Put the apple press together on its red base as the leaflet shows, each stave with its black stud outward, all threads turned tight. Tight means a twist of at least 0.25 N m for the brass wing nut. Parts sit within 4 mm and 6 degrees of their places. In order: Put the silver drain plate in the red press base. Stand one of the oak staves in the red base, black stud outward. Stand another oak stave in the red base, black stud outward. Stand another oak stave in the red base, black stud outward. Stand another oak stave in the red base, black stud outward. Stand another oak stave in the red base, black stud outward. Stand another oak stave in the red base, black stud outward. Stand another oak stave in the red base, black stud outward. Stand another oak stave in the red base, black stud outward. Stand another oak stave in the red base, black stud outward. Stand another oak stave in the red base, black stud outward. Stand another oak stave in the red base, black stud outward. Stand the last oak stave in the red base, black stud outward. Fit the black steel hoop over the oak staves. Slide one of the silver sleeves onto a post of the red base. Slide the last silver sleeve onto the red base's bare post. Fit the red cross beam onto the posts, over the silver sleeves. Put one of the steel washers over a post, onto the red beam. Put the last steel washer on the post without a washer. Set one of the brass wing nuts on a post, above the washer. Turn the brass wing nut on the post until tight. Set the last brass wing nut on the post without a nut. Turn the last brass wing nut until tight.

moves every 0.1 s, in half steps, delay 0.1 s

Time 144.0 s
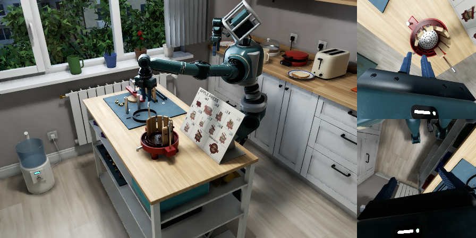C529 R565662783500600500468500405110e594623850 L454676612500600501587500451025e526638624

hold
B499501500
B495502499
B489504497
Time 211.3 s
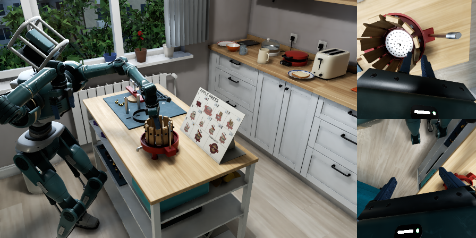C529 R365663554500600500525500597110e341623485 L472699591518598500501499400025e417637651

L501468593501502502500
L502494612501504504500
L503510613500504506500
L502520610500502506500
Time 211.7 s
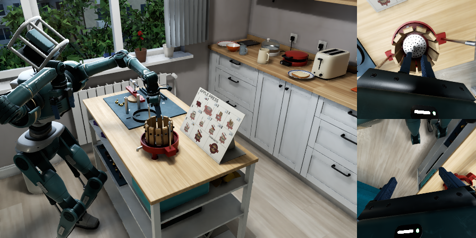C529 R365662555500600500525500597110e341623485 L472696612516599499499499400025e416634671

L500522610502502506497
L498524611502504506497
L493524610
L488524611501502504500e468510579
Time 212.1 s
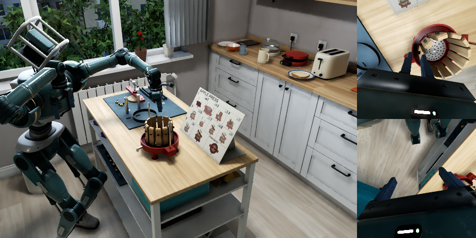C529 R366662554500600500525500597110e341623485 L471701636512599499497499400022e412638689

L485522608501504504500e465510574
L480522607502504506500e460514571
L476524608502502506500e455518571
L472524608502502506500
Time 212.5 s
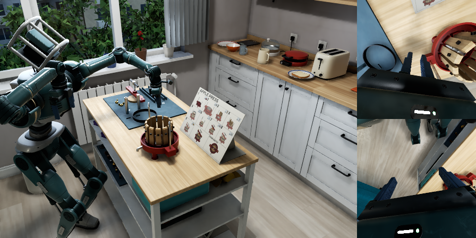C529 R366663554500600500525500597110e341623485 L467706659509600499495500400022e403640705

L468524607502504506500
L463522606
L460522603501502504500
L461520592501502504500
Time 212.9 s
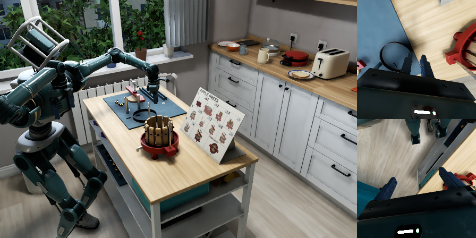C529 R365662555500600500525500597110e341623485 L459711682506600500492500400022e391646718

L463520583501504504500
L463518575501504504500
L462520573501502504497
L459528578501502504497
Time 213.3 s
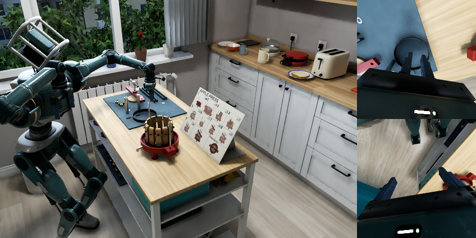C529 R365662554500600500525500597110e341623485 L451715698503600500490500400019e380651727

L457542583502502506500
L458560580
L465574568501502502500
L474582549
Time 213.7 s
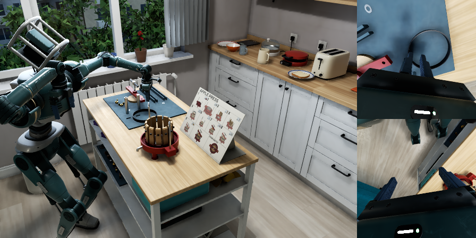C529 R365662555500600500525500597110e341623485 L442727715500600500489500401019e370657731

L487576527
L494556510
L499536502
L500516500498500501500
